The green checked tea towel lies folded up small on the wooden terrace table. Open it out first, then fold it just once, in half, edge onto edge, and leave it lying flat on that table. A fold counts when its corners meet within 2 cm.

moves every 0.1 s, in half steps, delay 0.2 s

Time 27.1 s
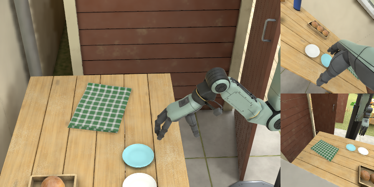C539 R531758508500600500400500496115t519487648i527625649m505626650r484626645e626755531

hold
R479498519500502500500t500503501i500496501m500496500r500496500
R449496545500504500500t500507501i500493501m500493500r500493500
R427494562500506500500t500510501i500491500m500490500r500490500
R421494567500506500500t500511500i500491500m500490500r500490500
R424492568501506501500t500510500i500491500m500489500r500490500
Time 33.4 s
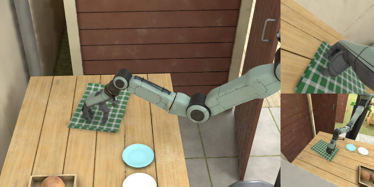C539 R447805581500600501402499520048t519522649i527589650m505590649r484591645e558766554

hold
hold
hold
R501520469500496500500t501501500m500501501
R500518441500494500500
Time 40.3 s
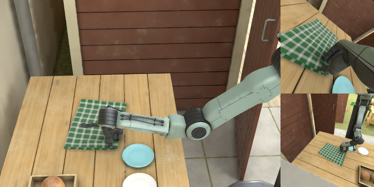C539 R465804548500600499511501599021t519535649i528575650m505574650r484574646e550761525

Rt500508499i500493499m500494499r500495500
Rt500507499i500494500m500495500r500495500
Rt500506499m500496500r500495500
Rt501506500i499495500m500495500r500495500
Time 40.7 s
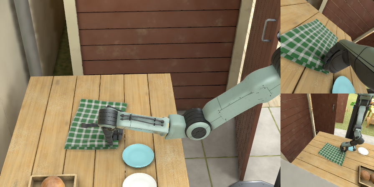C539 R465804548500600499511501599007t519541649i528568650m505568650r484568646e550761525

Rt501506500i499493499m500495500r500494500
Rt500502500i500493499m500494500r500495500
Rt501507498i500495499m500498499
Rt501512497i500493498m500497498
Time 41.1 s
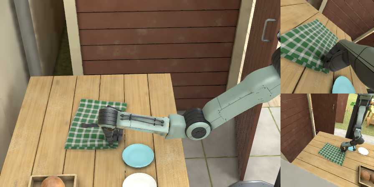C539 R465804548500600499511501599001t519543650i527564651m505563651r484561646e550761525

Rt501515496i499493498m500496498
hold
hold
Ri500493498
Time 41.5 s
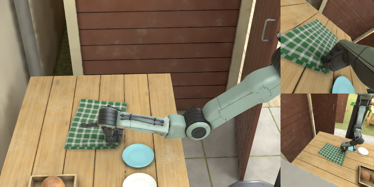C539 R465804548500600499511501599000t519544650i528562651m505562651r484559646e550761525

R498492504t502515496
R495468515
R490446525
R489436529
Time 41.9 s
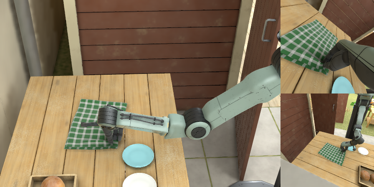C539 R465803549501600499511501599000t519546650i528561650m505562651r484559646e550761525

R492448524
R495474510
hold
hold
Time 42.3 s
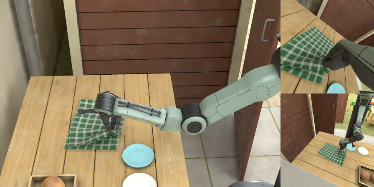C539 R463791554500600499511501599000t519549649i528560650m505561651r484559646e547757528

hold
R501500501i499494498
R498496513500500503500
R490480545502500511500
R484466577505500517500
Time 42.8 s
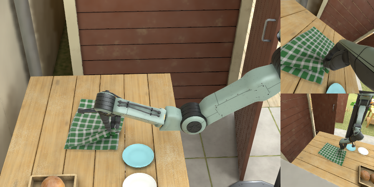C539 R463791554501600499511501599000t519549649i528560650m505561651r484559646e547756528

R483464591506500519500m501496498
R485466593506498519500
R488472593506498516500
R492476594509500513500
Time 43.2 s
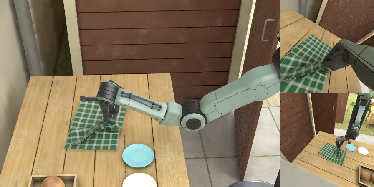C539 R460785569490599502511499599000t519549649i528560650m505561651r484559646e547757534

R497482598508500512500
R502486599509500510500
R502488599509500510500
R503490598508500509500
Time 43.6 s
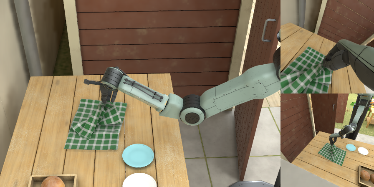C539 R457780590480598507510495599000t519549649i528560650m505561651r484559646e549758543

R507494597508500509500
R510498597508500509500
R516504597510498507500
R520510596510498505500
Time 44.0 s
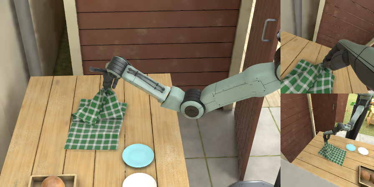C539 R458777612473596513511490599000t519549649i528560650m505561651r484559646e551759553

R524514594508500503500
R529518593508500503500
R530522592510500502500
R532524590510500502500
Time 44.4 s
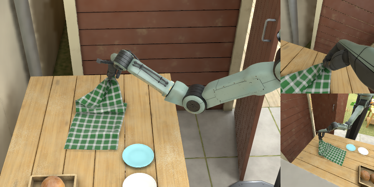C539 R462779636470593519510484598000t519549649i528560650m505561651r484559646e556760564

R532526590510498502500
R532530588510498502500
R531532581507500502500
R528532575507500502500
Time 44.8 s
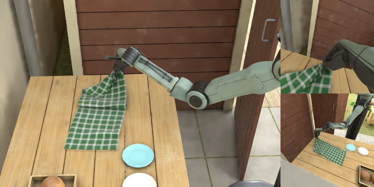C539 R468784655469592524510478597000t519549649i528560650m505561651r484559646e560761570

R524532568510500502500
R524532562510498502500
R524534559510498502500
R523536560510500502500
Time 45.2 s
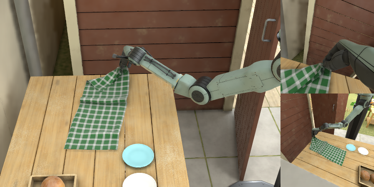C539 R474791672468590529509472596000t519549649i528560650m505561651r484559646e564761577

R523538560508500503500
R519532550507498502500
R512518527
R504504507
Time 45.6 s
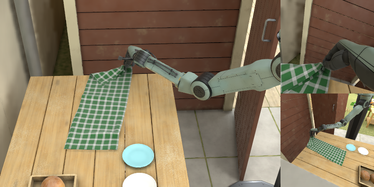C539 R479799686466588534509466594000t519549649i528560650m505561651r484559646e567759583

hold
hold
hold
Rt501509497i499495498m500497498
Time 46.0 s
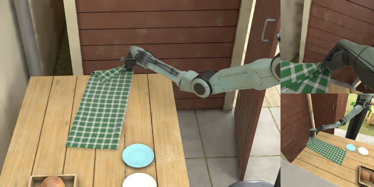C539 R481801689466587536508465593000t519549649i528560650m505561651r484559646e567758585

Rt501500499i500507502m500505500r499509501
Rt501485500i501518501m500516500r499522501
Rt501481500i501527500m500521500r500526500
Rt500478500i500522499m500515499r501517499
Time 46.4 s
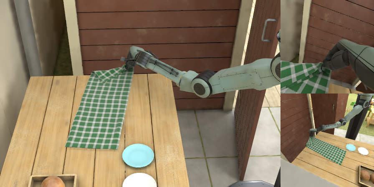C539 R481801689466587536508465593000t519548649i527563651m505564650r483564646e567758585

Ri499513499m500513500r501510499
Rm500508500r500505499
hold
hold
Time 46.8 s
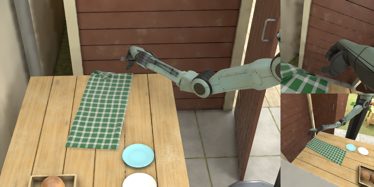C539 R481801689466587536508465593041t519526649i528587650m505584650r484586646e567758585

hold
hold
hold
hold
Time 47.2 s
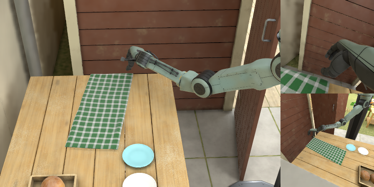C539 R481801689466587536508465593046t519524649i527588650m505589650r484589645e567758585

hold
R499494499
R496476496501496499500
R492460491503492497500
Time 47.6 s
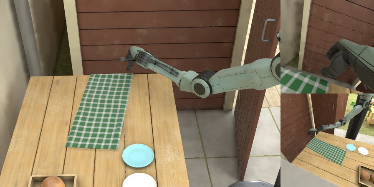C539 R481801689466587536508465593046t519524649i527588650m505589650r484589645e567758585

R483462478504488496500
R473472462506482495500
R463488447506478495500
R454500439506474495500
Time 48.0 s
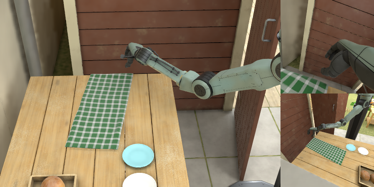C539 R478794686466587536500462593046t519524649i527589650m505589650r484589645e568761582

R453506434507472493500
R455502436509472495500
R455504433507472496500
R453504434506472495500
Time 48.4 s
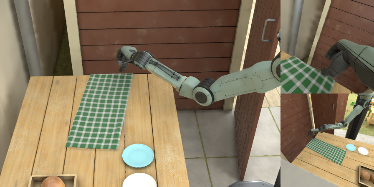C539 R470793674464587534483458589046t519524649i527589650m505589650r484589645e568764578

R453506434506472495500
R458504443506476495500
R476502465503486497500
R493498490
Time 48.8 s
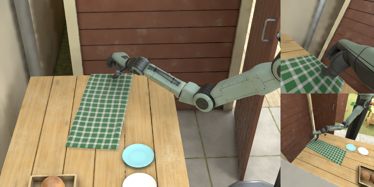C539 R459794659461587530463455581046t519524649i527589650m505589650r484589645e568768572

hold
hold
hold
R485498460499486493500t500502500i500499500r500498500
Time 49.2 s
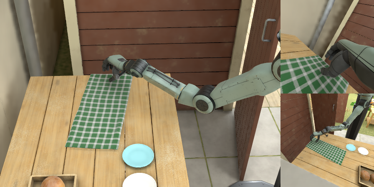C539 R456794655460587529457454578046t519524649i527589650m505589650r484589645e568768571

R469496419496474484500t500507499i500496499m500498499
R463496404497470481500t500502500i500498500m500498500r500499500
R463496406497472481500t500504500i500498500r500499500
R463496406495472480500t501508499i500495500m500497500
